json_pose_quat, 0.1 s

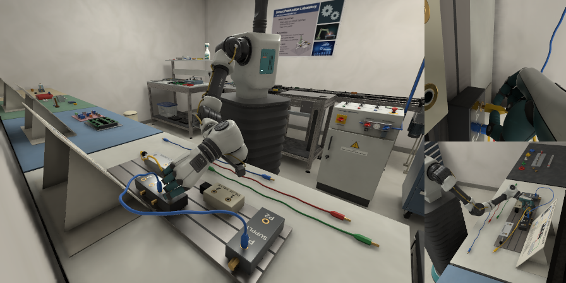R 407 -607 65, -45 -62 -64, 77 -64 8, 2, tips 16 34 107, 18 57 110, 6 45 63, -10 43 56, -22 42 51. Base. Camera 841 -698 385, -82 43 -38, 46 89 0
{"arm": {"position": [0.407, -0.607, 0.065], "rotation": [0.210, 0.827, 0.371, -0.367], "gripper": 0.002, "thumb": [0.016, 0.034, 0.107], "index": [0.018, 0.057, 0.110], "middle": [0.006, 0.045, 0.063], "ring": [-0.010, 0.043, 0.056], "little": [-0.022, 0.042, 0.051]}, "base": [0.000, 0.000, 0.000]}

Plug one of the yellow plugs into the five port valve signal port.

{"arm": {"position": [0.406, -0.606, 0.055], "rotation": [0.227, 0.831, 0.362, -0.356], "gripper": 0.000, "thumb": [0.023, 0.061, 0.088], "index": [0.025, 0.031, 0.087], "middle": [0.006, 0.045, 0.062], "ring": [-0.011, 0.043, 0.056], "little": [-0.021, 0.042, 0.051]}}
